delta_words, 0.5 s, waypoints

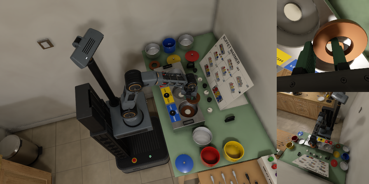R 117 1265 665, 0 100 0, 96 0 -29, 31. Base. Camera 2240, -15 86 49, 98 17 0

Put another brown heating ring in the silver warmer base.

R left 69 down 8 away 70 tipaway 0 close 31 B500500500
